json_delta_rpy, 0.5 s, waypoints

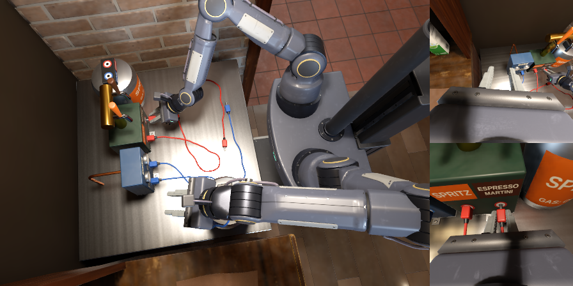R 611 -169 73, 74 2 -68, 3 -100 1, 19. L 520 213 409, 75 -16 -64, -21 -98 0, 34. Base. Camera 420 304 1142, -3 -30 -95, -99 13 -1

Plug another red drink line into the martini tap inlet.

{"right": {"position": {"x": 10.9, "y": 0.4, "z": 0.2}, "rotation": {"roll": 0.0, "pitch": -0.1, "yaw": -0.1}, "grip": 0.00}, "left": {"position": {"x": -0.2, "y": 0.0, "z": 0.1}}}
